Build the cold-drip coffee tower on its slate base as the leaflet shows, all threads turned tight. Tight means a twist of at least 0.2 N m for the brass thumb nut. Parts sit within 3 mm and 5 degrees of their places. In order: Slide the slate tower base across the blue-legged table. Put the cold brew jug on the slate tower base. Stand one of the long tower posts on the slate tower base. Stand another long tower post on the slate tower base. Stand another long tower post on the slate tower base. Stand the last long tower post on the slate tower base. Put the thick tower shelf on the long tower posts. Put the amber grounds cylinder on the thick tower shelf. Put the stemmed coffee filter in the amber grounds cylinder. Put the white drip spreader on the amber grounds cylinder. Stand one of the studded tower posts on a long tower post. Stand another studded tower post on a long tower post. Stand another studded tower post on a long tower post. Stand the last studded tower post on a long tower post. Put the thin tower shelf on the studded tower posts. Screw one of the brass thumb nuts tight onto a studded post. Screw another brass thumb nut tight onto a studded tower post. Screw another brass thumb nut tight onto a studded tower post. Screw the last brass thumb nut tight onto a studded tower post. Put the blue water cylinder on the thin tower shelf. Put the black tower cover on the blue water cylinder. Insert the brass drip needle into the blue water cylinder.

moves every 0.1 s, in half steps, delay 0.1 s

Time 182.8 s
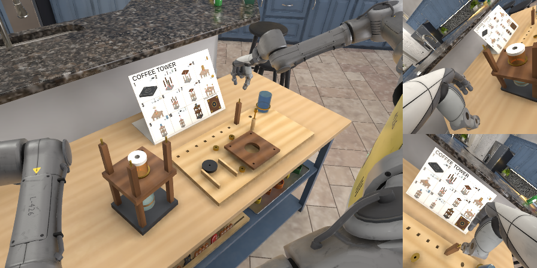C541 R542654507500600500434500575018t515527634i516575636m507547580r489543571e643575472 L412643362500600500528500404060t512487634i526411635m507411635r489456571e462596261

R508556508
R502540498
R500518496
hold
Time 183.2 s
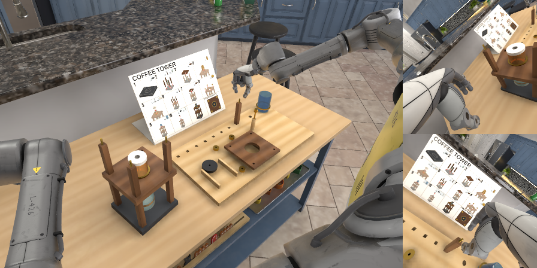C541 R543664508500600500434500575018t515527634i516575636m507547580r489543571e642580471 L412643362500600500528500404060t512487634i526411635m507411635r489456571e463596261

hold
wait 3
R500498494
R498498494
hold
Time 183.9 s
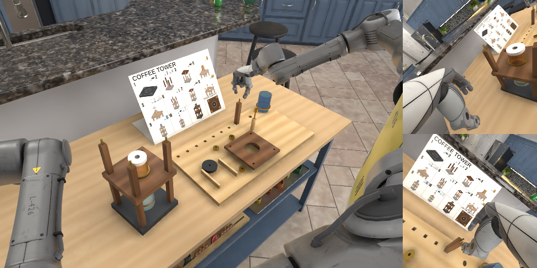C541 R543664507500600500434500575018t515527634i516575636m507547580r489543571e642581471 L412643362500600500528500404060t512487634i526411635m507411635r489456571e463596261

hold
hold
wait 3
R502518498
R504538500
